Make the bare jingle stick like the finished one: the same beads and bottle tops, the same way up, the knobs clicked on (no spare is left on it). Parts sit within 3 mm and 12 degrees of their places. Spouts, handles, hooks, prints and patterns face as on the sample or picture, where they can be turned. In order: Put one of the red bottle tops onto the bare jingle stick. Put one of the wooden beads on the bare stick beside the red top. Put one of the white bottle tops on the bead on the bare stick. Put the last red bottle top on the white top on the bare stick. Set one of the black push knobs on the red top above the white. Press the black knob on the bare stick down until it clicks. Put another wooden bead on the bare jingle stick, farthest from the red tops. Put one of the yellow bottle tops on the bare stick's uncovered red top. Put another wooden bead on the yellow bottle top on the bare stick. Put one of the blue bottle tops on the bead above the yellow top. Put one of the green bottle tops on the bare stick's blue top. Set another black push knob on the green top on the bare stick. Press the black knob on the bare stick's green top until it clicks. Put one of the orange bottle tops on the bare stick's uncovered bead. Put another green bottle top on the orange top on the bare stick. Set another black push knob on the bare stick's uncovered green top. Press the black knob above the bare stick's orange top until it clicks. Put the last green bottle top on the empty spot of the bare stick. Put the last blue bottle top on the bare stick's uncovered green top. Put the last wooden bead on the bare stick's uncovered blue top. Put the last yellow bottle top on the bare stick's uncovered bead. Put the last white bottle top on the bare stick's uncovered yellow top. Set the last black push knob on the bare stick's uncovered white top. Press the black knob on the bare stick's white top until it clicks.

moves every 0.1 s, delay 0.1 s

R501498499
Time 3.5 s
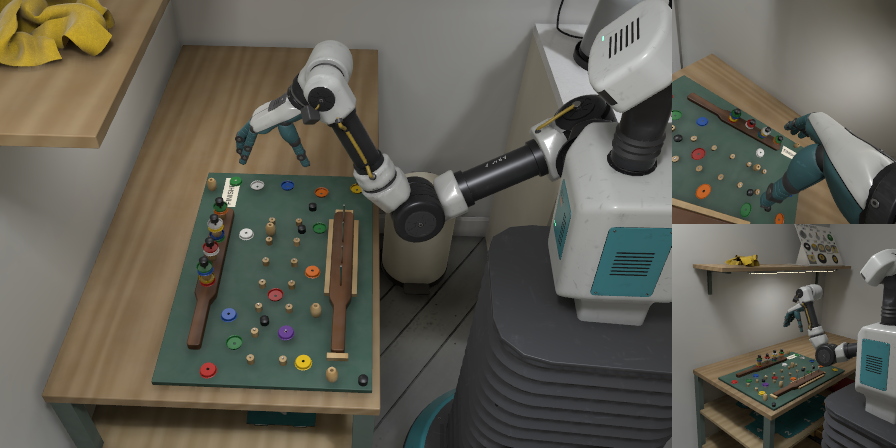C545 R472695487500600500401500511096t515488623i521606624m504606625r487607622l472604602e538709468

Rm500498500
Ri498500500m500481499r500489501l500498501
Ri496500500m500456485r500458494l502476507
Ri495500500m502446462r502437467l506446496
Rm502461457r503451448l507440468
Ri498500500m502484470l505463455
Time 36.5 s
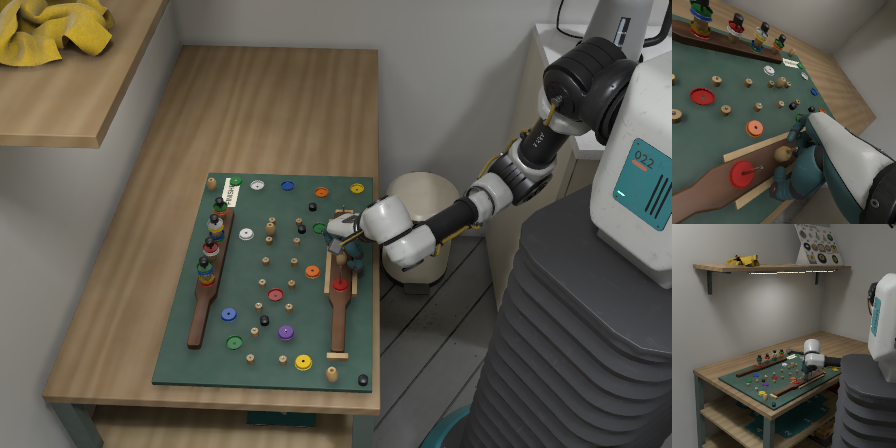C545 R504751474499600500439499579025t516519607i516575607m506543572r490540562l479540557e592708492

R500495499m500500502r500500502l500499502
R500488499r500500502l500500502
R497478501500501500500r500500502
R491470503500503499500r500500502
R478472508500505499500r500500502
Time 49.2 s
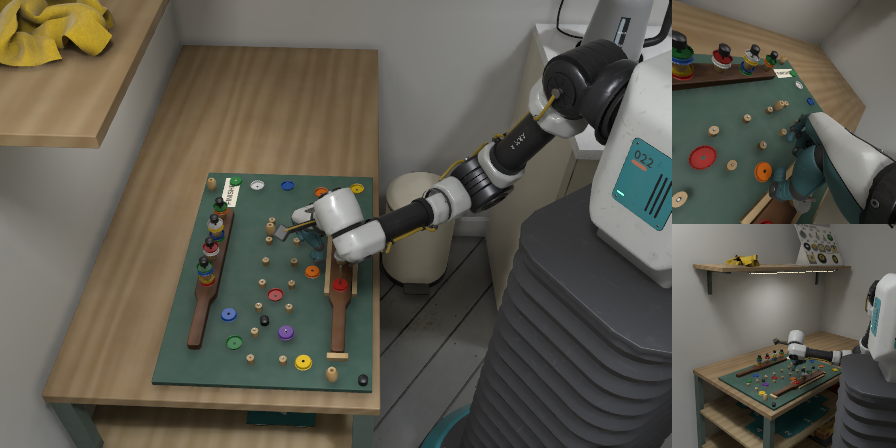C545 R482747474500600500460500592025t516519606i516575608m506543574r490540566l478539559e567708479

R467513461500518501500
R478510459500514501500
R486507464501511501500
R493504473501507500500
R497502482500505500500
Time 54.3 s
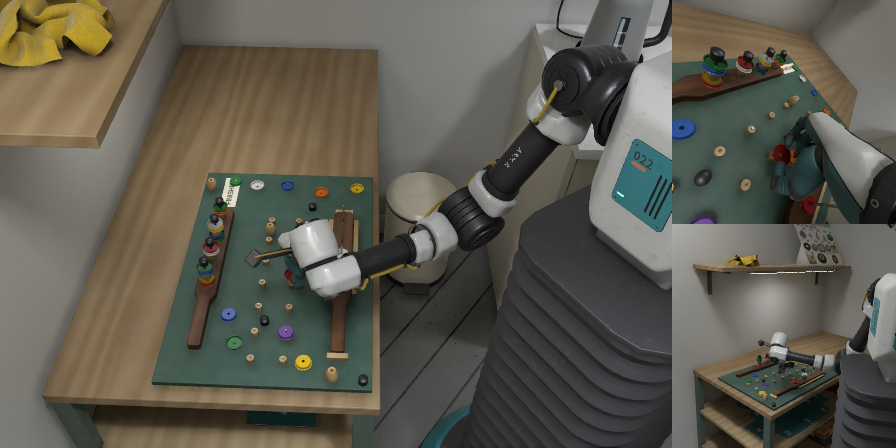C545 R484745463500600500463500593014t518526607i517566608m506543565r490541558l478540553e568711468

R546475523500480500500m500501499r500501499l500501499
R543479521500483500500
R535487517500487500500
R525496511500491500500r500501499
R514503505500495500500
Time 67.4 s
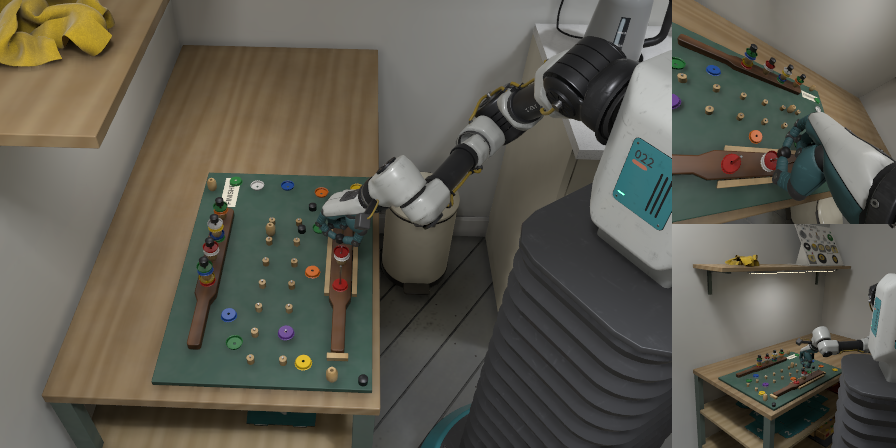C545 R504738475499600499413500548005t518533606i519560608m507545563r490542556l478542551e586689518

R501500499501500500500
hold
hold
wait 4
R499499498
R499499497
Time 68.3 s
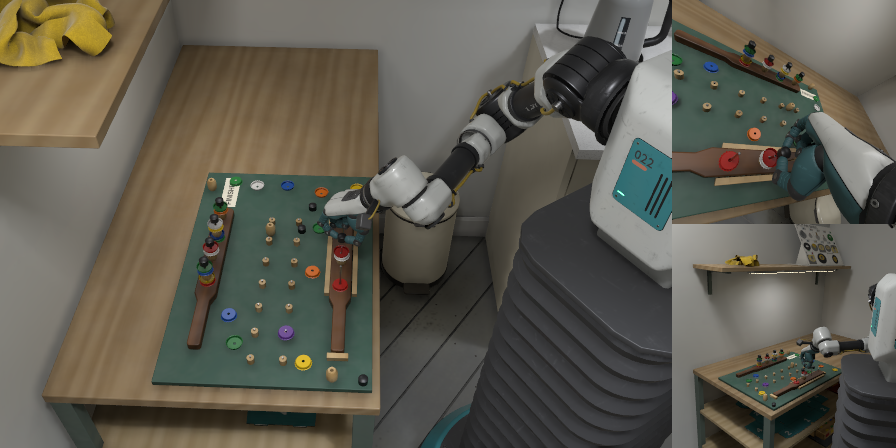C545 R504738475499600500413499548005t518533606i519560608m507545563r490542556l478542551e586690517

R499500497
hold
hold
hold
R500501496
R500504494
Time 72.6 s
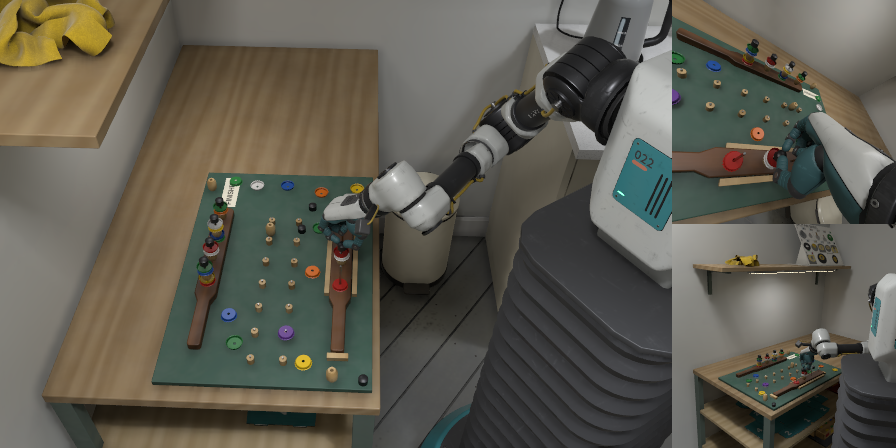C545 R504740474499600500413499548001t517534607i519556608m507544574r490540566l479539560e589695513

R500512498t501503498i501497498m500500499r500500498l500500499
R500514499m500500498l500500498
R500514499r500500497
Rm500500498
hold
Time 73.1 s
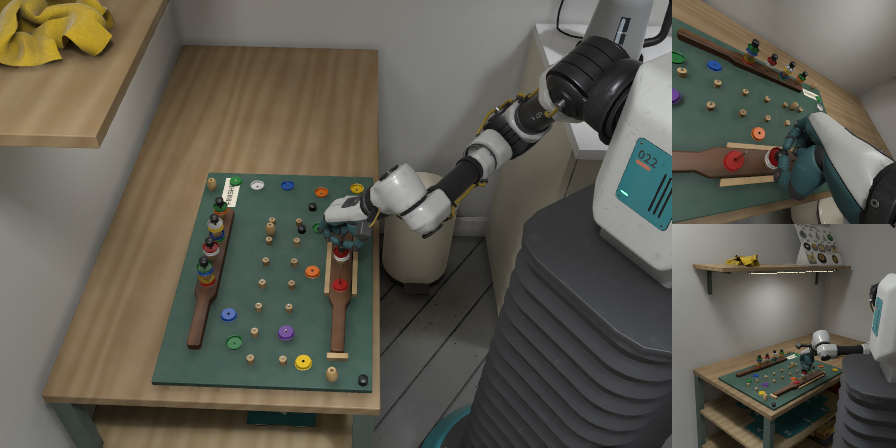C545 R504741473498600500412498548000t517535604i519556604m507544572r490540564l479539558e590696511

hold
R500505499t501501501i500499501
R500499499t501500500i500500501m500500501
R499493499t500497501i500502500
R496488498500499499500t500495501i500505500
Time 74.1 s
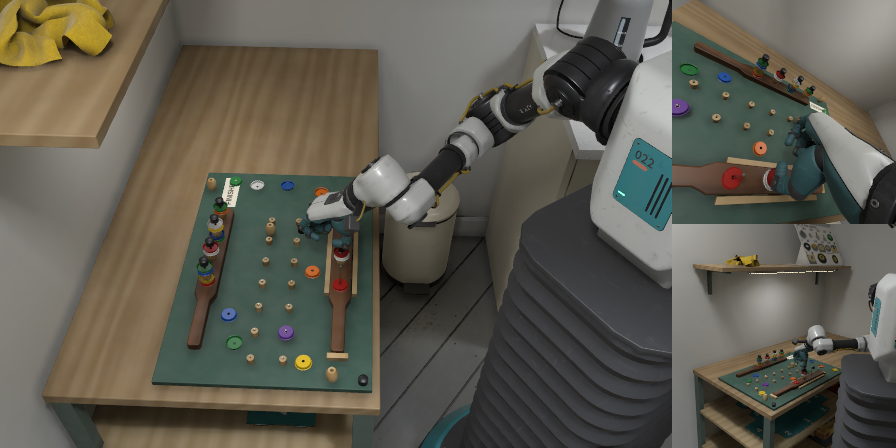C545 R492738473500600500405500532015t517526605i517568607m507544573r490540565l478539559e578689516

R461509506500480500500
R465510511500480500500
R469510515500479500500
R472511520500479500500
R474511524500479500500
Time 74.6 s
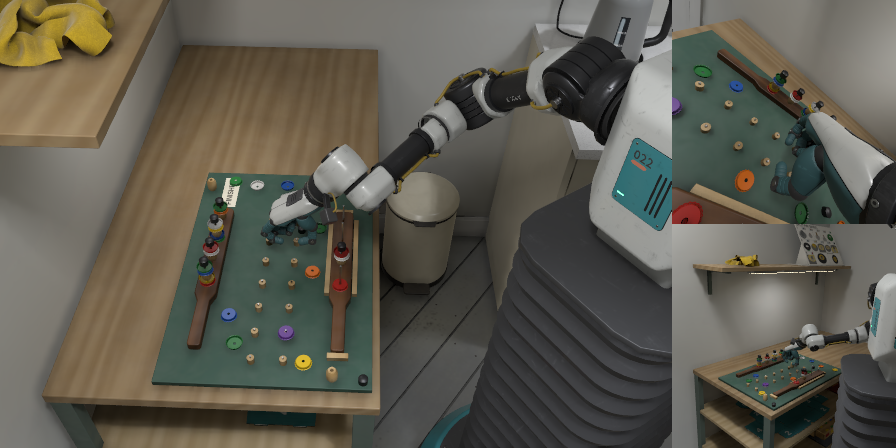C545 R476744479501600500400501499016t517525606i517569607m507544574r490540566l478539559e568681520

R476511529499480500500
R479511532499480500500
R483509534500482501500
R487508533500484501500
R492505526500488500500
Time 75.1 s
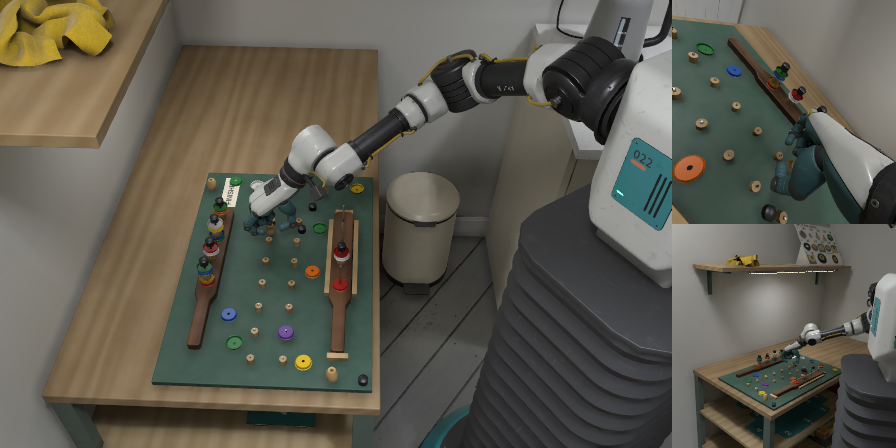C545 R466749494501600500405501469016t517525606i517569607m507544574r490540566l478539559e562673522

R495503518500492500500
hold
hold
hold
hold
hold
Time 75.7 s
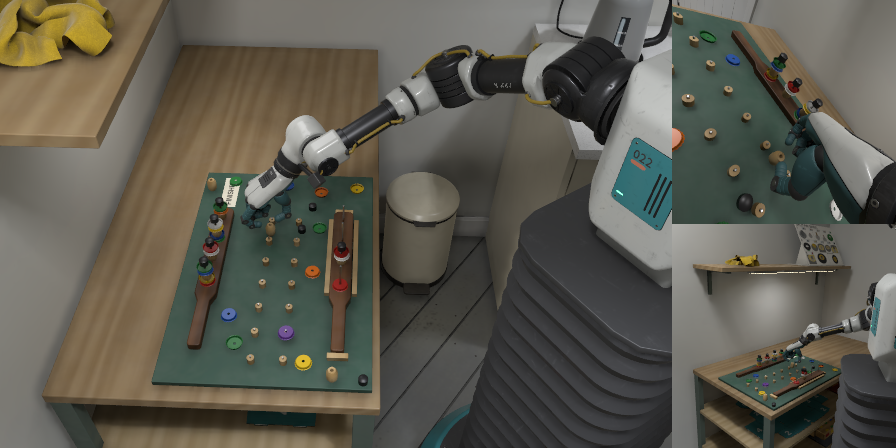C545 R464751498501600500407501462016t517525606i517569607m507544574r490540566l478539559e560672522

R502498500
R503498500
hold
hold
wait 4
R500501499
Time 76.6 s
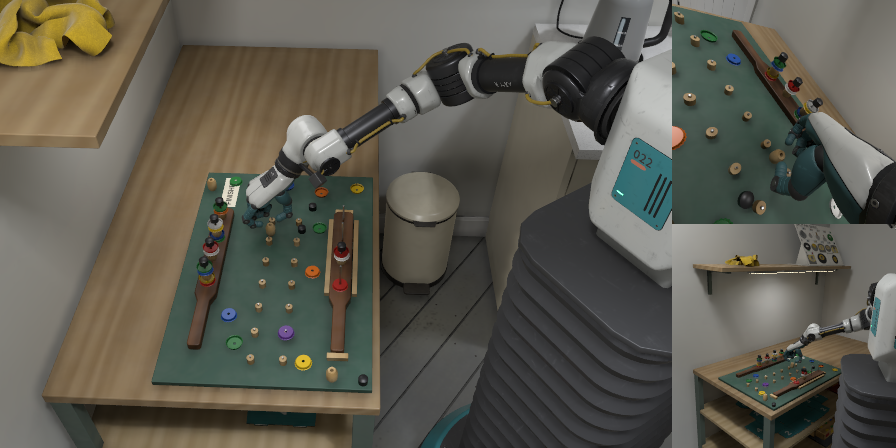C545 R465751499502600500407501462016t517525606i517569607m507544574r490540566l478539559e560671522

R500505499
R501508499
R501509498
R501507498
R501505498
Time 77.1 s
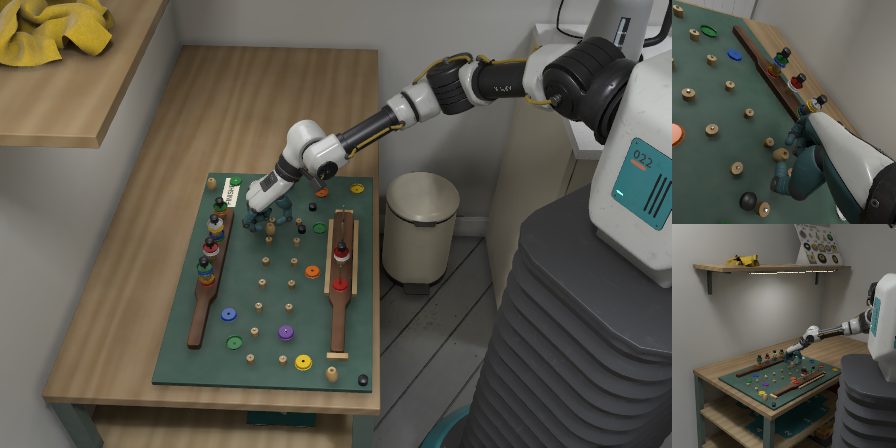C545 R465755499502600500407501462016t517525606i517569607m507544574r490540566l478539559e560676520

R501502499
R501501499
hold
hold
hold
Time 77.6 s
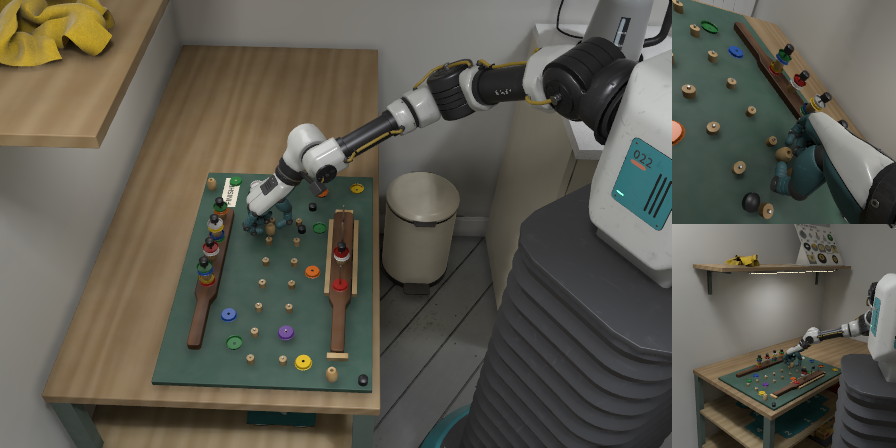C545 R465756499502600500407501462016t517525606i517569607m507544574r490540566l478539559e561678519

Rt501505500i501496500
hold
Ri501496500
Ri500496500
Rt500501500i500496500
Rt500497500i499500500
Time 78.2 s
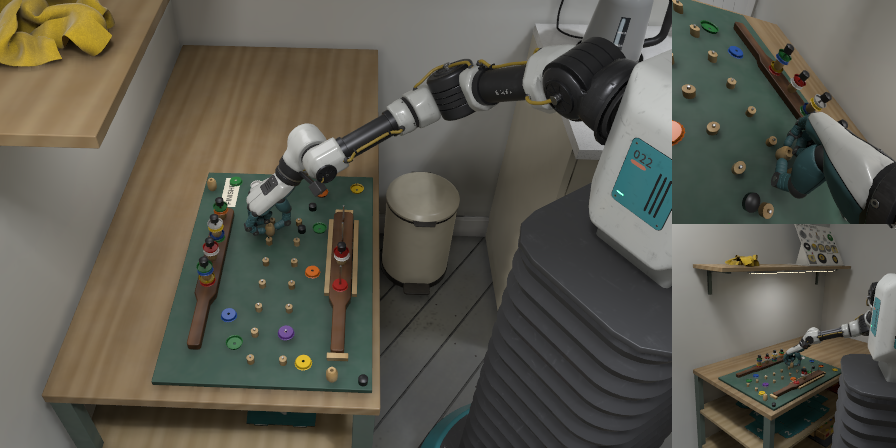C545 R465756499502600500407501462009t518530606i518563608m507544574r490540566l478539559e561677519

Rt500500499i500499499r500500499
Rt500504498i500497498m500500497r500500497l501500497
R501497499t500507498i501494498
R501494499500498500500m500500497r500500497
R503490499500495500500i501494498m500500497r500500497l501501498
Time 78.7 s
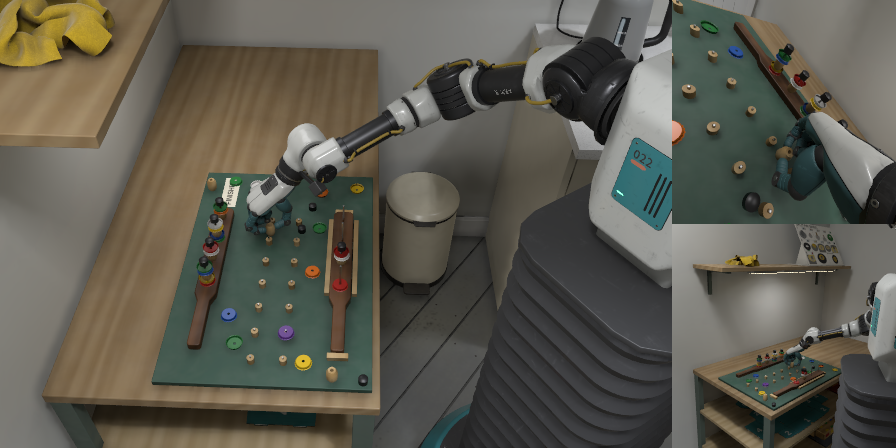C545 R465755499502600500408501462007t517530606i518562607m507544571r490540563l479539557e560677519

R507486500500489500500i501495498m500500497l501501498
R511485500501484500500t501502499i501497499m500500497r500500497l500500498
R514486500501480500500m500500497r500501498l500500498
R516488499500480500500i500497499
R516489500500480500500r499502499
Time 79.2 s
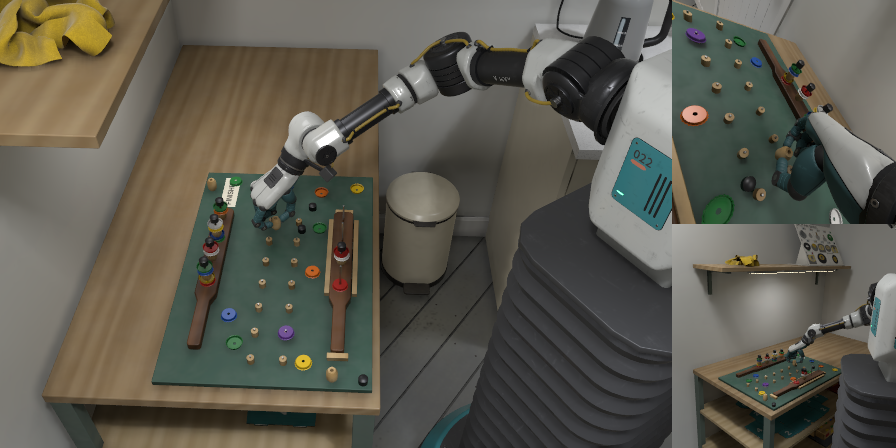C545 R470750499501600501420501440007t518531606i518562608m507544566r490541559l479540553e557663525

R515490500500480500500t500502499i500496499l500501500
R515490500500479500500t500503498i501495498m500500499r500501499l500501499
R515491499499479500500m500501498r500501498
R515491499499479500500t500504498i501494497l500501498
R515491499500479500500t500503498i501495498r500501498
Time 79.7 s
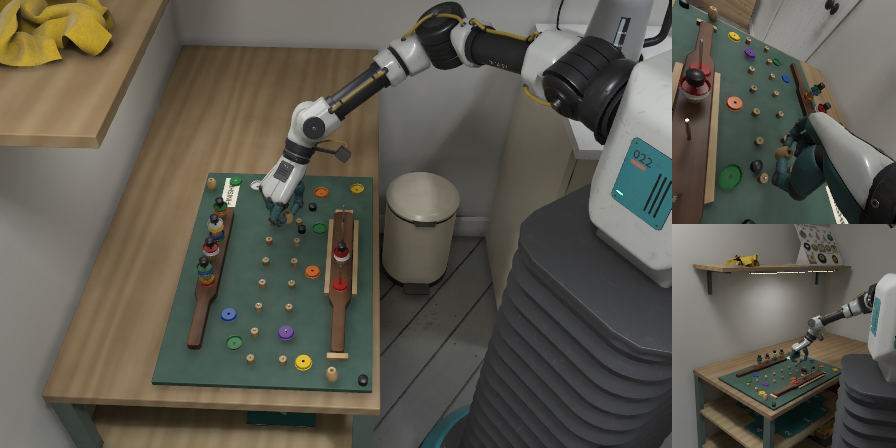C545 R476747500500600501444501417007t518531606i518562608m507545564r490542557l478541552e553652527

R514491500500480500500t500504498m500500499
R514492500500480500500t500502499i501496499
R515492500500480500500t500501499i500497499m500499501r500500501l501499501
R515492500500479500500m500499502r500499502l501499502
R515492501500479500500m500499503r500499502
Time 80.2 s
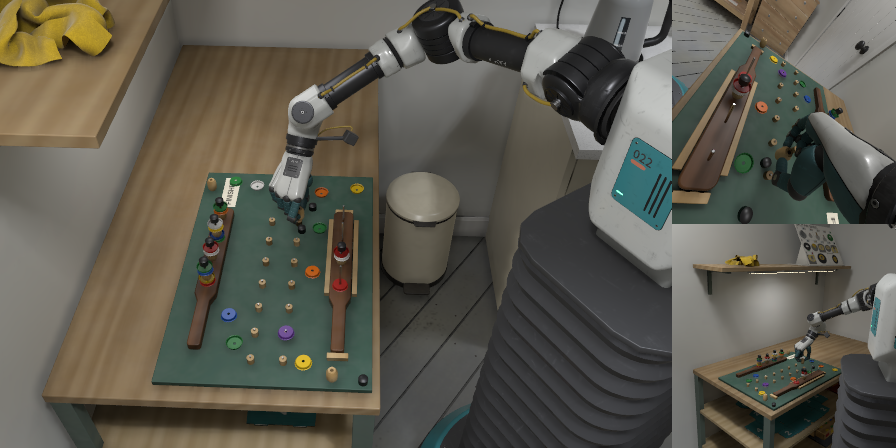C545 R482744500500600501475501403007t518531606i518562608m507544564r490542557l479541552e551649526

R514493500500479499500r500499502
R515493500500480499500
R515493500500480500500
R515492501500480500500
R515492500500479500500
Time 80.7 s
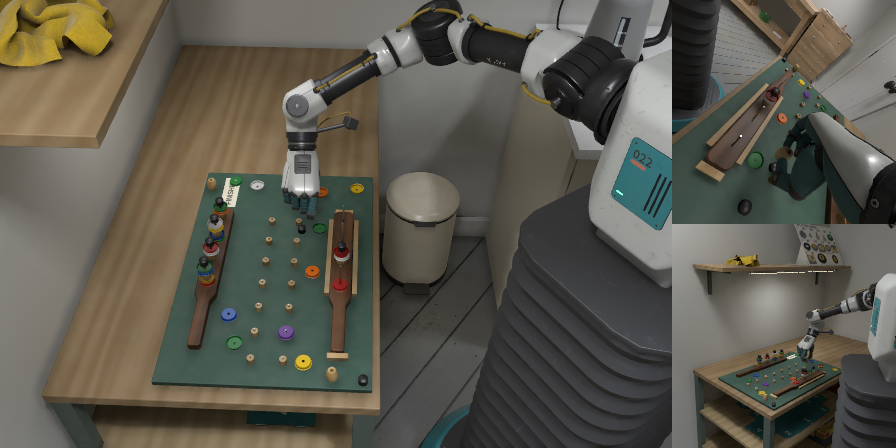C545 R488741501499600500508500400007t518531606i518562608m507544566r490541559l479541553e551650526

R515492500500479500500
R515492500501480500500
R515492500501480500500
R516492500500480500500
R517492500500480500500
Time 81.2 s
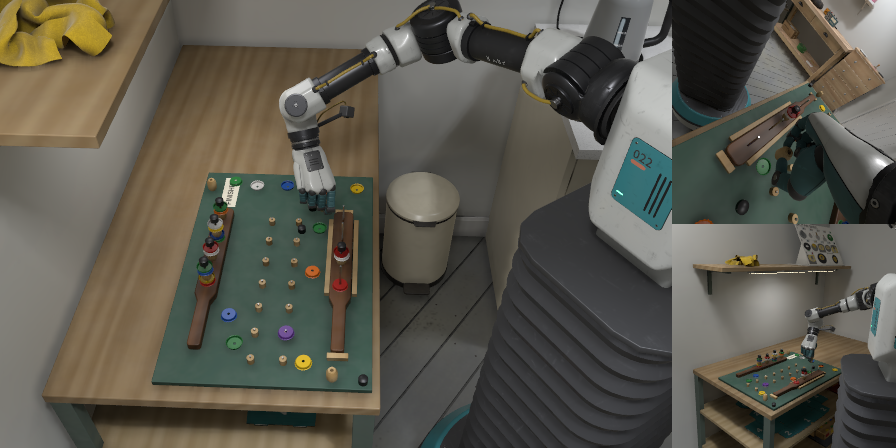C545 R495739501499600501541501409007t518531606i518562608m507544566r490541559l479541553e550649526

R518492501500480500500
R518491500500480500500
R518491501500480500500
R517491501500482500500
R515492500501486500500
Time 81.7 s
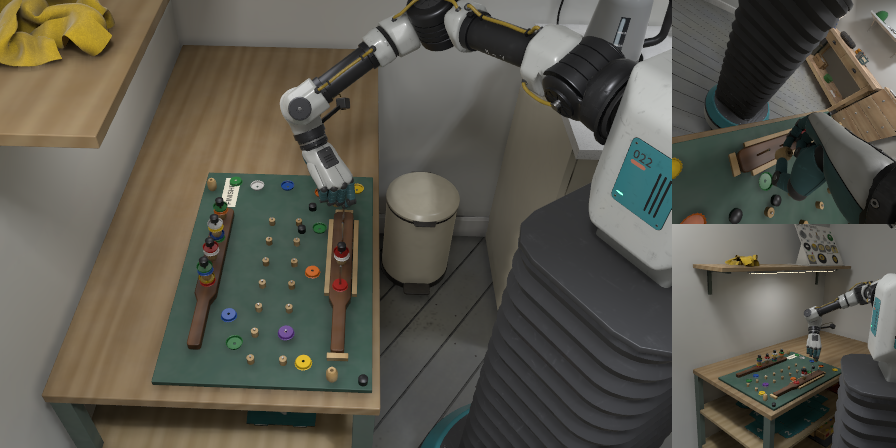C545 R502736502498600500568501427007t518531606i518562608m507544566r490541559l479541553e547640525

R510494499500492500500
R506496499
hold
hold
hold
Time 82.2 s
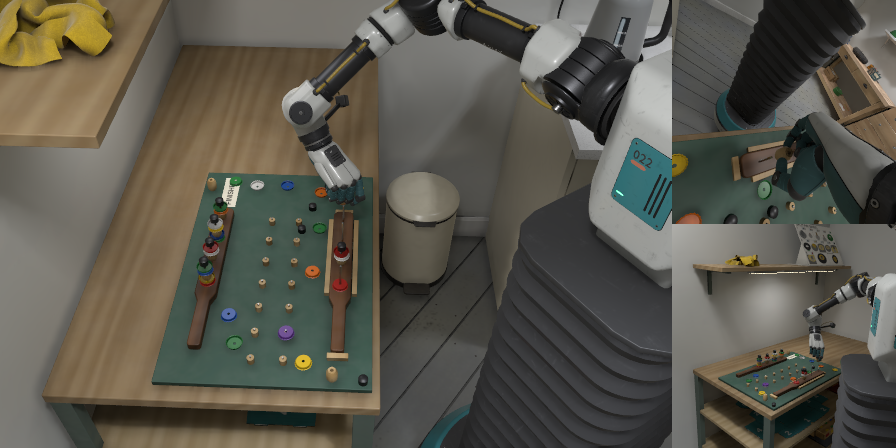C545 R504735502498600500573501432007t518531606i518562608m507544566r490541559l479541553e543633523

hold
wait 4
R503499502
R504501505
R504503505
R503503502
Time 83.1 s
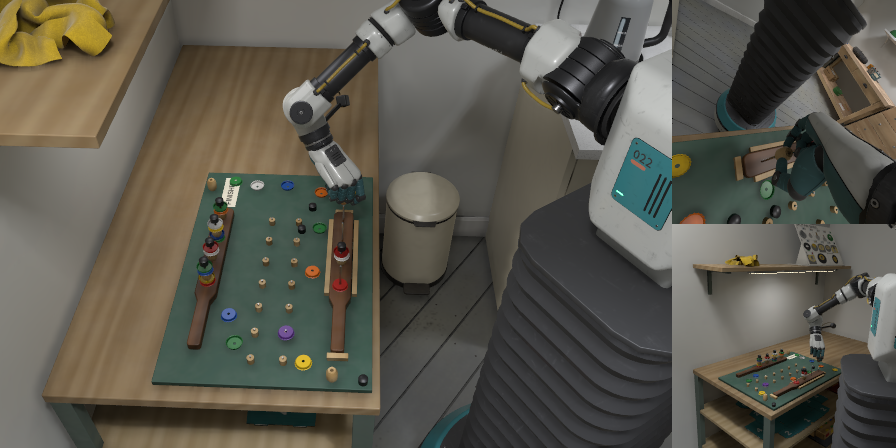C545 R505736503498600500573501432007t518531606i518562608m507544566r490541559l479541553e544635524

R502503498
R502503497
R502503497501500500500
R502504498
R501508499
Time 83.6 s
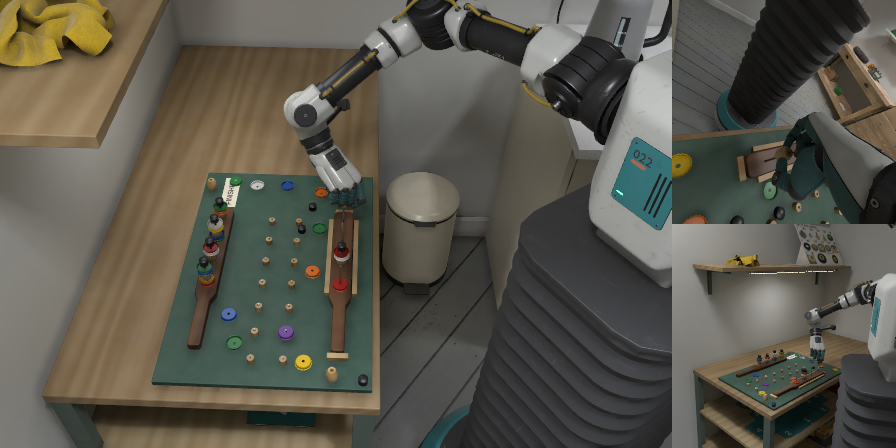C545 R505739503499600500573501432007t518531606i518562608m507544566r490541559l479541553e549644526

R501512500
R501517500
R502519499
R502519498
R501516499
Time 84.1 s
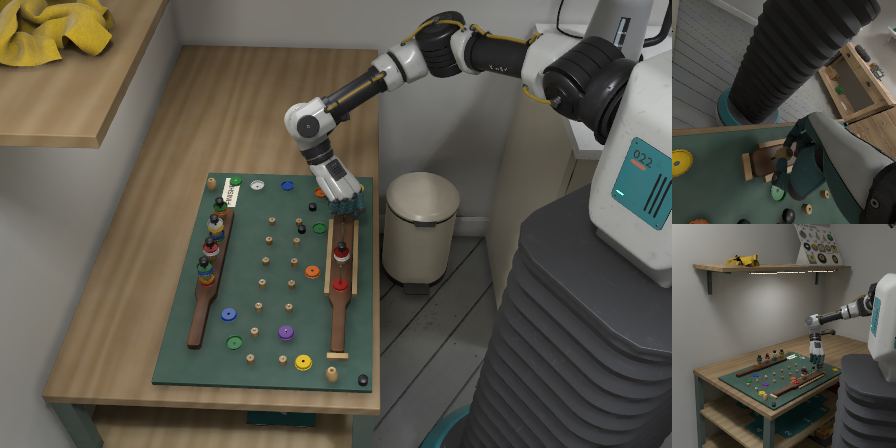C545 R505747503499600500573501432007t518531606i518562608m507544566r490541559l479541553e554660525

R501510499
R501505499
Rt499501500i501496498l500499501
hold
hold
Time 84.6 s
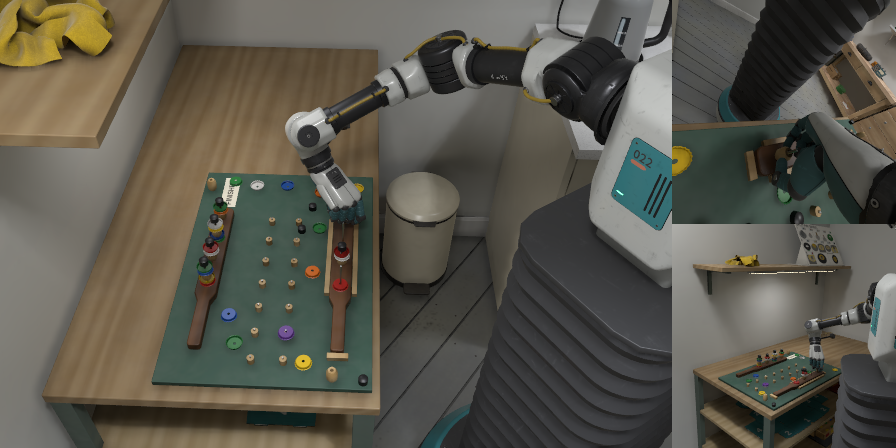C545 R505751503499600500573501431007t517530607i518562608m507544566r490541559l479540554e555665523

hold
hold
hold
R500497499
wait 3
Ri500498499
Rt500501500i500499500
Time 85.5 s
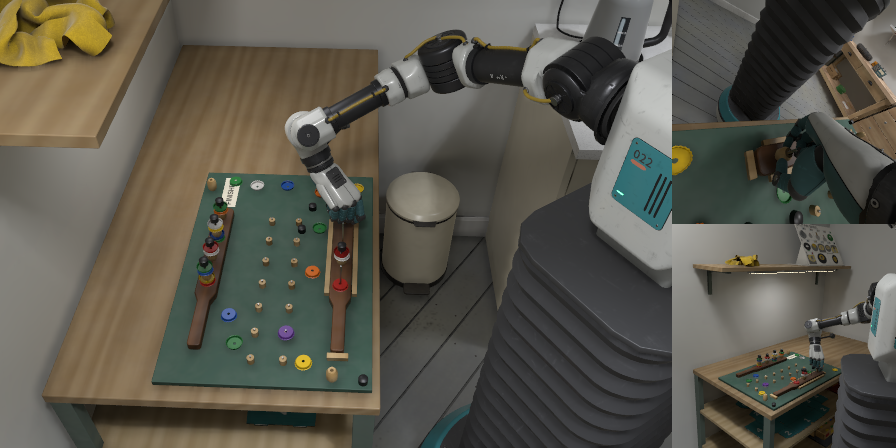C545 R505751503498600500573501431007t517530607i518562608m507544566r490541559l479540554e555665523

Rt500499500i500501500
Rt500496501i500503500
Rt500494501i500505500
Rt499489499i499512499m500500504r500500502l500500502
Rt499492499i498509500m500500506r500498503
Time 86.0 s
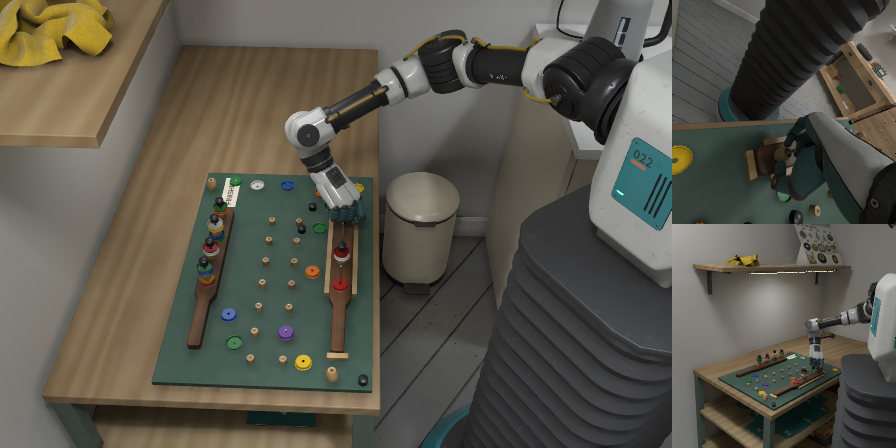C545 R505750503498600500573501431018t517523608i518569608m507544567r490541560l478540554e555665523

Rr500498503
Rt500500499m499500504r500499503l500500502
hold
Rr500500502l500500502
Rr500500502
R501497500
R501492500r500501501l501499502
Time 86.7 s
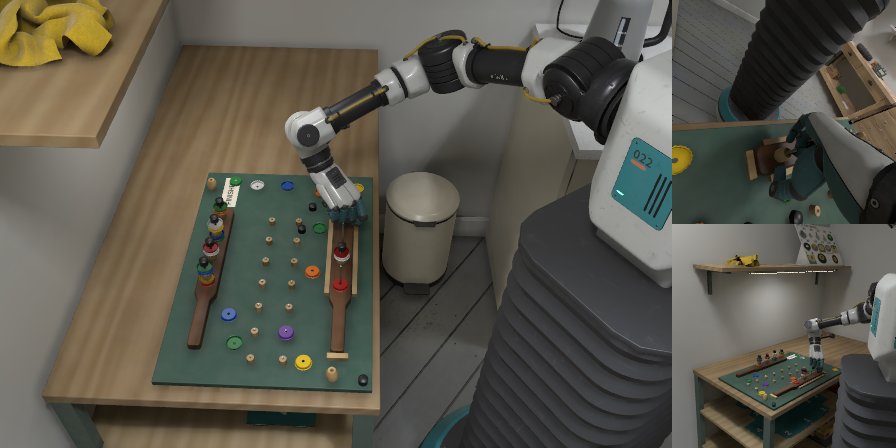C545 R505750503498600500573501431024t516520606i516574608m506543574r490539565l478540558e555665523

R501486501500499500500
R503482509
R506483520500498499500
R510490534500497499500
R513498544500496499500
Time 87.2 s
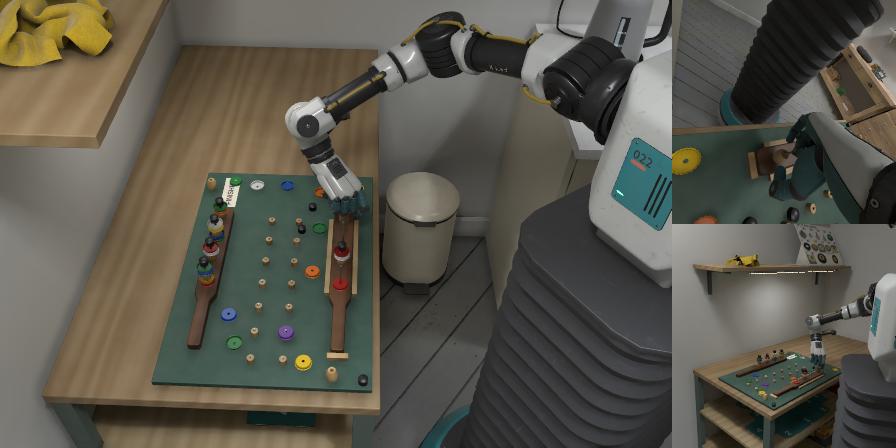C545 R506745508499600500574501433024t516520606i516574608m506544574r490540566l479539560e553653526

R515505549500495500500
R515509549500495500500
R513512542500496500500
R511513533500497499500
R507512520
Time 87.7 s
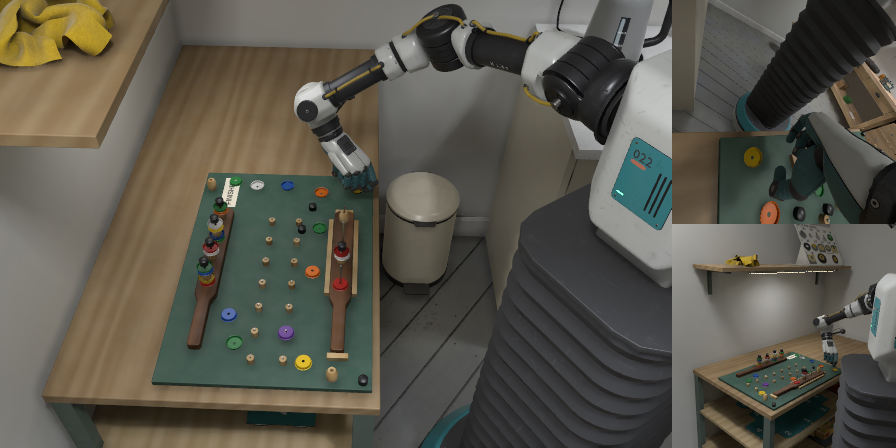C545 R512749530499600499579500438024t516520606i516574608m506544574r490540566l479539560e555659526

R505510510501498499500
hold
R502501499
R501498498
hold
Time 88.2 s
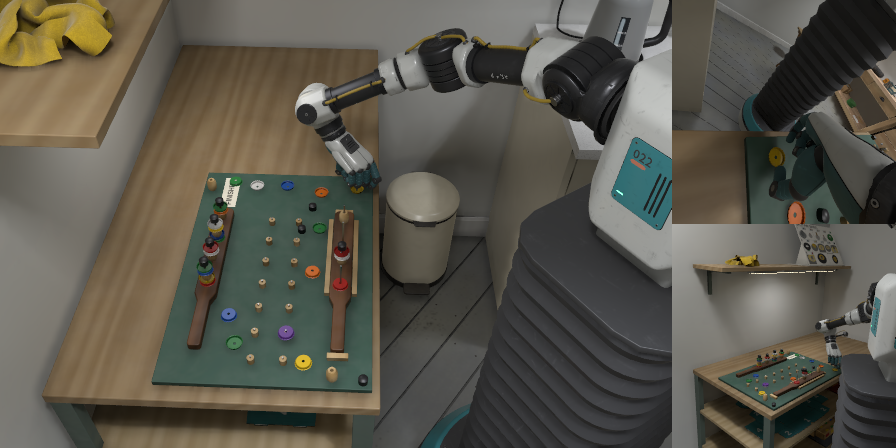C545 R513753535501600500580499440024t516520606i516574608m506544574r490540566l479539560e555665524

hold
hold
hold
R502497497
hold
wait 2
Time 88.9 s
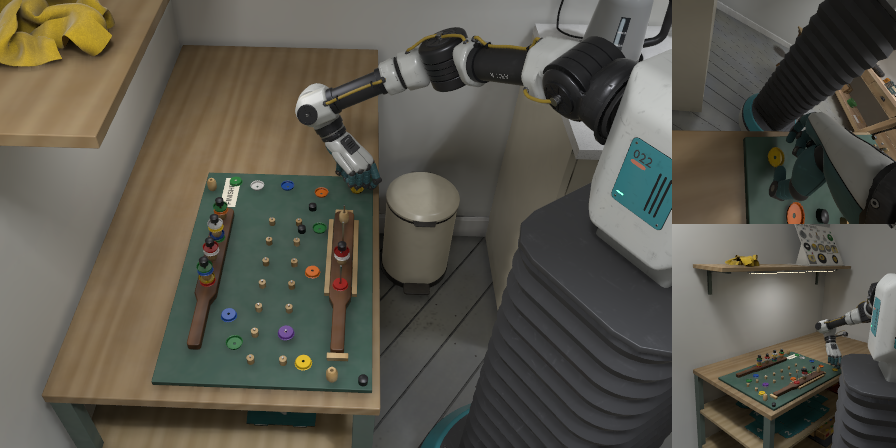C545 R513753534500600500580500440024t516520606i516574608m506544574r490540566l479539560e555664524

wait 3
R501501499
R501504500
R501508499
R501508499
R502507498
R501504498
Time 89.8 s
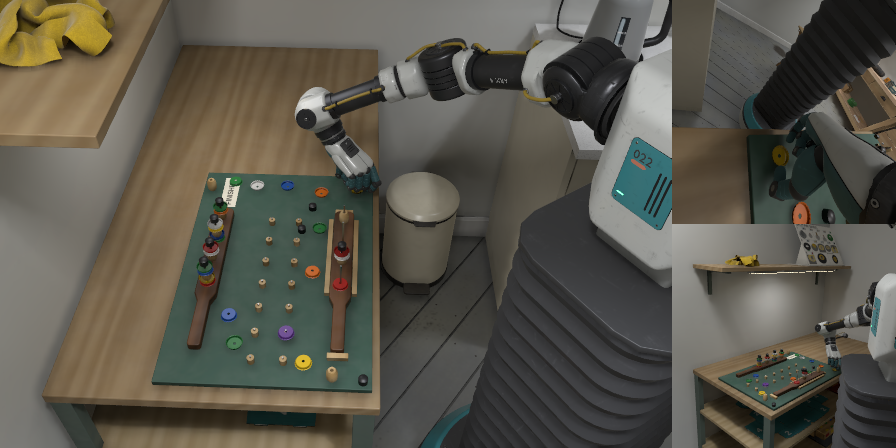C545 R513757535500600500580499440024t516520606i516574608m506544574r490540566l479539560e555670521

R501501498
R501500498
hold
hold
hold
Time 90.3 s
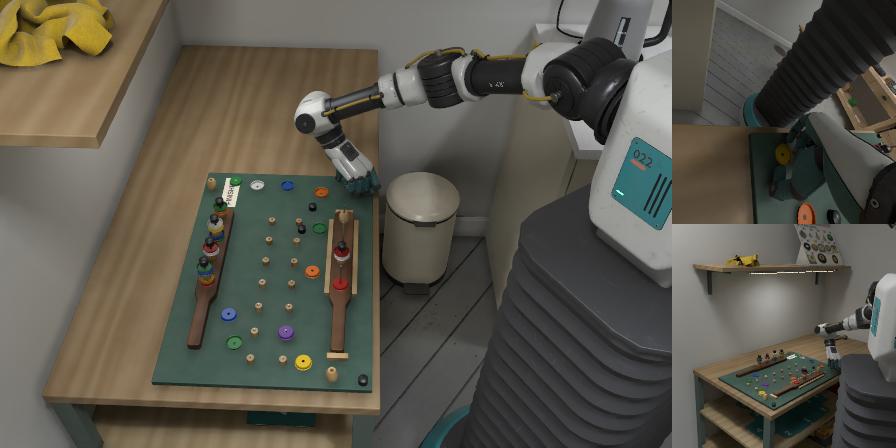C545 R513758535500600500580500440024t516520606i516574608m506544574r490540566l479539560e555671519

Rt501504501i501495500
hold
Ri501495500
Rt500503500i500495500
Ri500495500
Rt500503500i500495500
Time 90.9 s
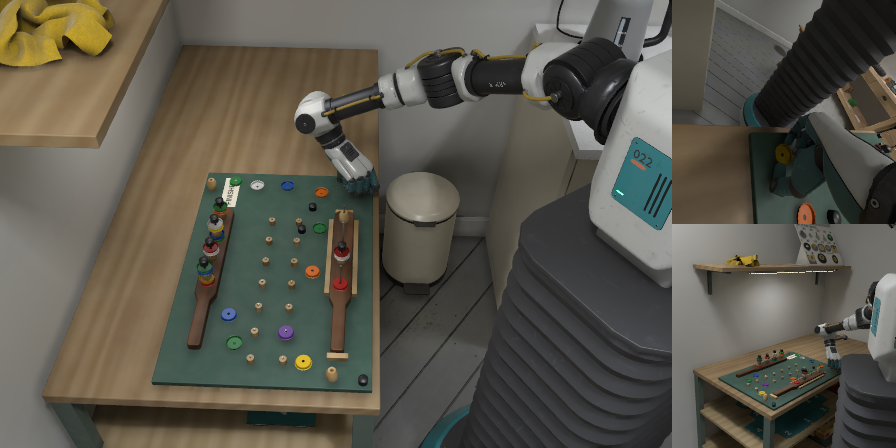C545 R513758535500600500580500440016t517524607i517567608m506543574r490540566l479539560e555671520

Rt500499499i500499499
Rt500502498i500497498m500500498r500500498l500500498
R502497499m501500497r500500497
R501493499t501504499i501496499m501500497l501500497
R501488498m500500497r500500497
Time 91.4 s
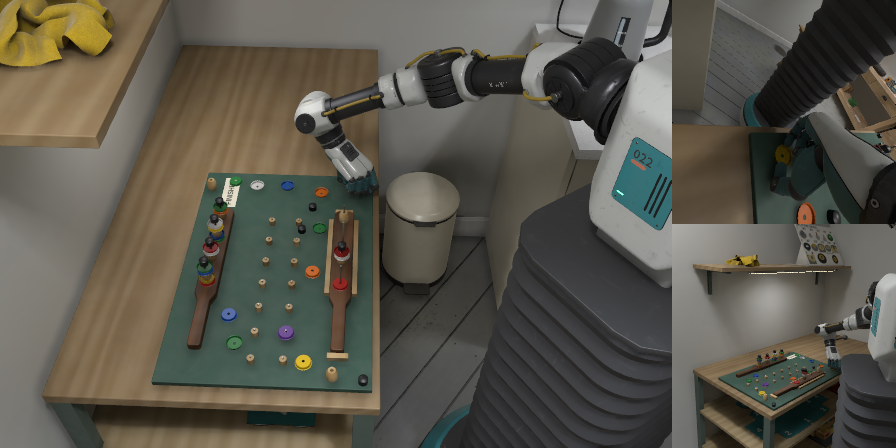C545 R513758535500600500580500440015t517525606i517566608m506543571r490540564l479539558e555671520

R500478492t500503499m500500497r500500497l501500497
R499468485500500501500m500500497
R497463471i500495498m500500497r499500497l500500498
R496464458
R495469447m500500497r500501498l500501498
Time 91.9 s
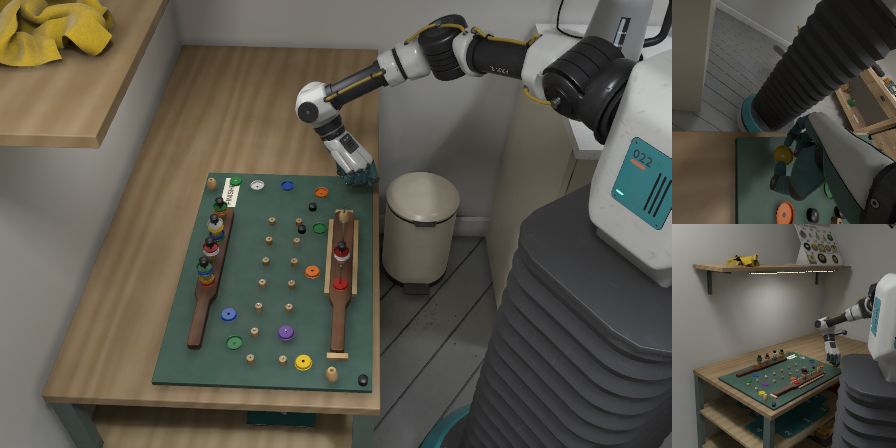C545 R512747528499600500580501440014t518526607i517566608m506544567r490540560l479539554e553650527

R494473442
R494478441
R494481441499501500500m500501499r499501499l500501499
R495484442
R494486442
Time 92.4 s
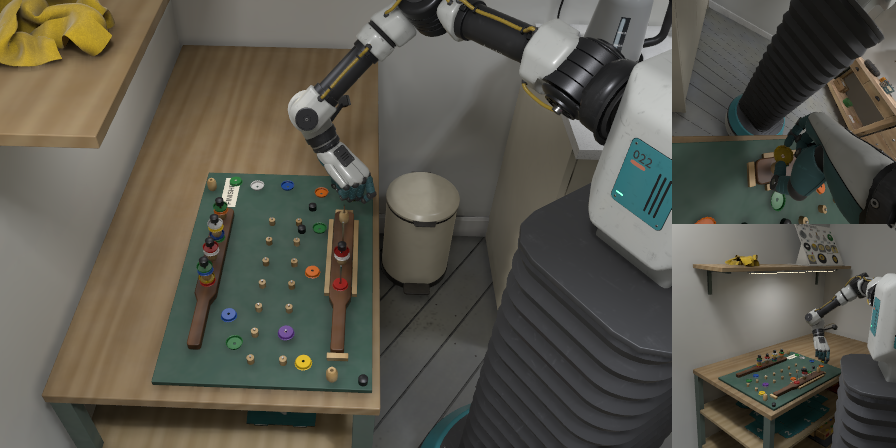C545 R509737502500600500580500440014t518526607i517566608m506544564r490541558l479541552e545637524

R494489442r500501499
R493490441
R492492440
R492494441
R493499447
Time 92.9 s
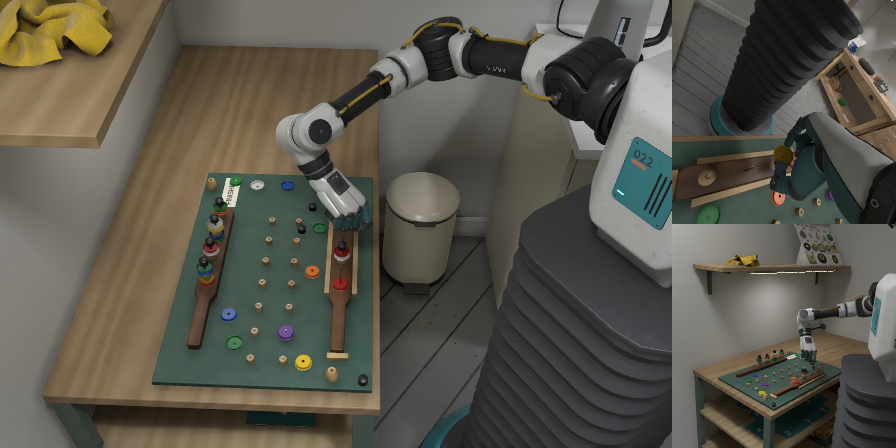C545 R505733474500600500580500439014t518526607i517566608m506544564r490542557l479541552e552669519

R494503457
R497507472
R499509484
R501508494
R501505497
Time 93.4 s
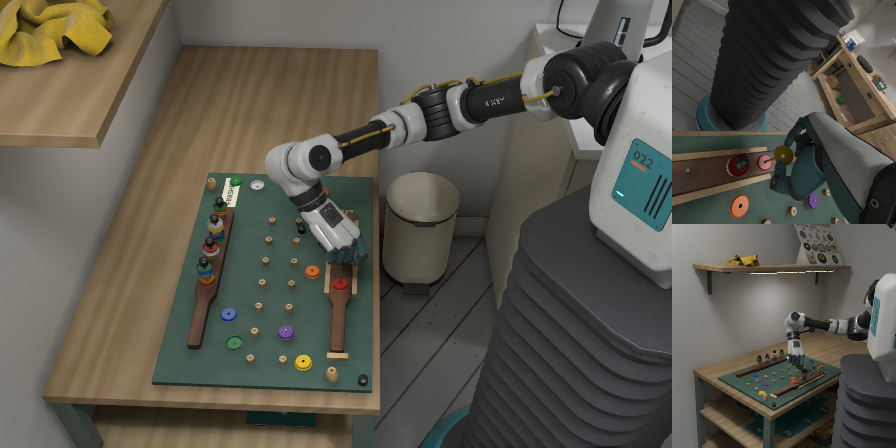C545 R503736459500600500580500439014t518526607i517566608m506544564r490542557l479541552e552685506

hold
hold
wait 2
R500499500
R500499501
hold
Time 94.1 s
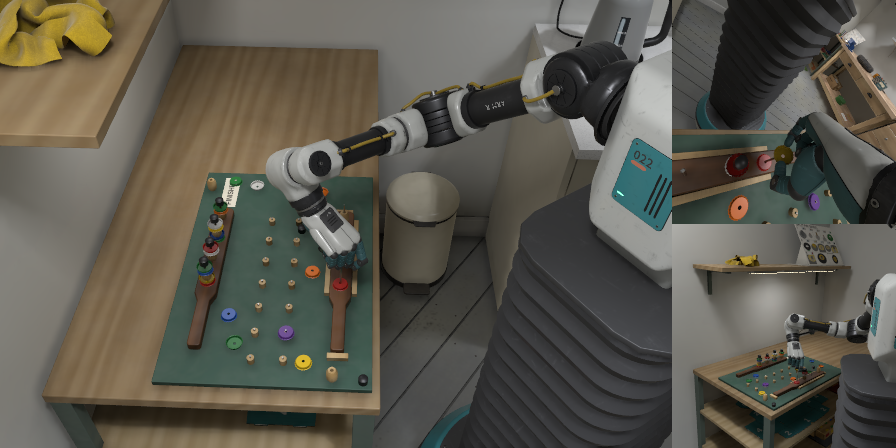C545 R503737459500600500580500439014t518526607i517566608m506544564r490542557l479541552e552685506

hold
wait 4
R501499500
R502500500
hold
hold
